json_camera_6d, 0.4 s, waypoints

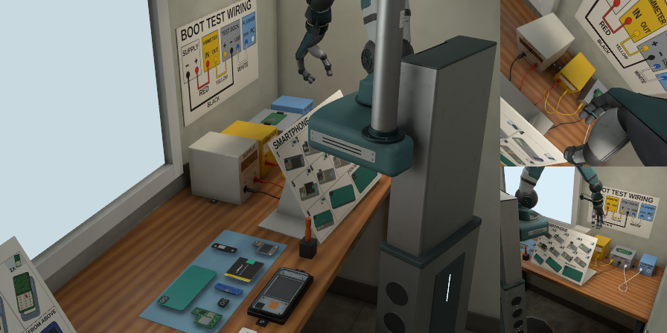R 205 -270 1884, 49 82 31, -72 18 67, 52, tips 15 14 124, 21 80 125, 4 80 125. Base. Camera 1755, -4 -89 -45
{"arm": {"position": [0.205, -0.270, 1.884], "rotation": [-0.490, 0.549, -0.677, -0.724, 0.177, 0.667], "gripper": 0.052, "thumb": [0.015, 0.014, 0.124], "index": [0.021, 0.080, 0.125], "middle": [0.004, 0.080, 0.125]}, "base": [0.000, 0.000, 0.000]}

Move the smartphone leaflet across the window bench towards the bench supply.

{"arm": {"position": [0.284, -0.314, 1.933], "rotation": [-0.581, 0.599, -0.551, -0.657, 0.055, 0.752], "gripper": 0.066, "thumb": [0.015, 0.006, 0.124], "index": [0.021, 0.088, 0.125], "middle": [0.004, 0.088, 0.125]}, "base": [0.000, 0.000, 0.000]}
